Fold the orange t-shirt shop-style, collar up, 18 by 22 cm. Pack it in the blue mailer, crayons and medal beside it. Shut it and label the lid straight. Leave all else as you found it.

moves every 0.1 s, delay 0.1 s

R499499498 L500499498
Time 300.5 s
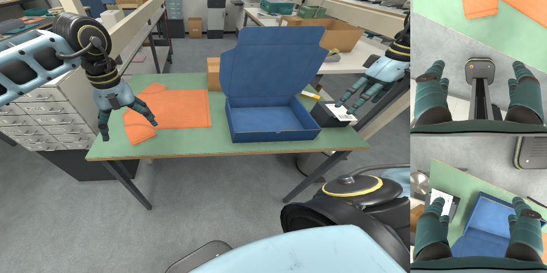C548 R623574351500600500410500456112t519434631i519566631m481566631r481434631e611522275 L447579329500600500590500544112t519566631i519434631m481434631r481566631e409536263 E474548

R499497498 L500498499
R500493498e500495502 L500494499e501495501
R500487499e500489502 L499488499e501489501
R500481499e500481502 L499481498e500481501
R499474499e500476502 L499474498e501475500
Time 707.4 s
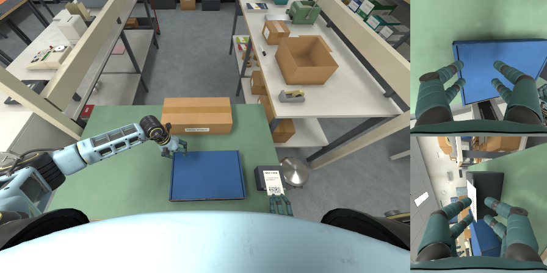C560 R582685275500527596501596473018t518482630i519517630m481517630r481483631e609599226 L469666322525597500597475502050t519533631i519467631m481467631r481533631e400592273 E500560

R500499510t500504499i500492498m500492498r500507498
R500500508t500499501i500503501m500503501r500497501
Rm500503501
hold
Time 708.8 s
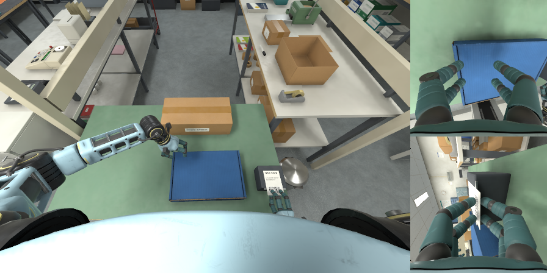C560 R583685279500527596500596473003t518490631i519509631m481509631r481490631e610598227 L469666322525597500597475502050t519533631i519467631m481467631r481533631e400592273 E500560

Rt500504500i500495500m500495500r500504500
Rt500504500r500504500
Rt500503499i500494498m500494498r500505498
Rt500512493i500481489m500482489r500518490
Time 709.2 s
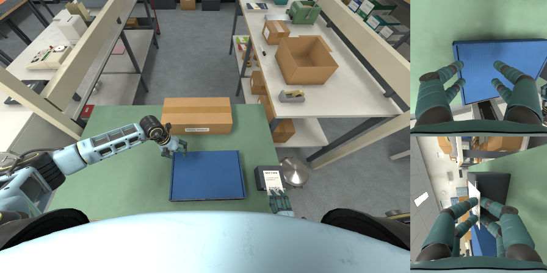C560 R583685279500527596500596473000t518492631i519507632m481506632r481492631e610598227 L469666322525597500597475502050t519533631i519467631m481467631r481533631e400592274 E500560

Rt500519488i500470479m500471479r500529480
Rt500521486i500468476m500468476r500532477
Rt500520488i500469477m500469478r500531478
hold
R500499498
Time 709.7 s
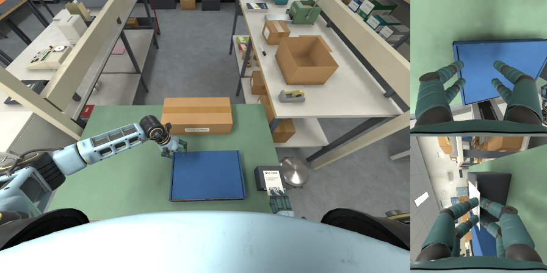C560 R583685279500527596500596473000t518494629i519504630m481504630r481494630e610598227 L469666321526597500597474502050t519533631i519467631m481467631r481533631e400592273 E500560

R500498497
R500497497
R500495496
R500494495
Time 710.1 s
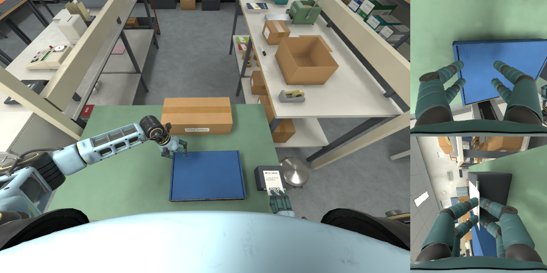C560 R583684278500527596500596473000t518494629i519504630m481504630r481494630e611598227 L469666321526597500597474503050t519533631i519467631m481467631r481533631e400592273 E500560

R500493494
R500493494
R499493495
R499493496
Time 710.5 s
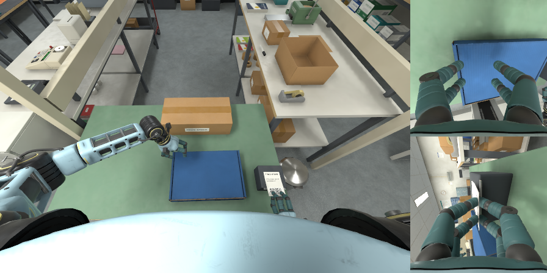C560 R583682277500528596500596472000t518494629i519504630m481504630r481494630e612596227 L469666322525597500597475502050t519533631i519467631m481467631r481533631e399592274 E500560

R499493496
R500493495
R500493494
R500493493
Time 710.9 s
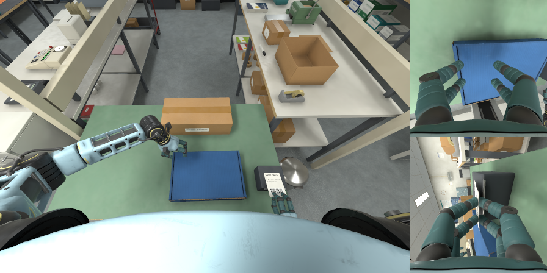C560 R583680276500528596500596472000t518494629i519504630m481504630r481494630e613595226 L469666321526597500597474502050t519533631i519467631m481467631r481533631e400592273 E500560

R500494494
R500494494
R499494494
R499494495
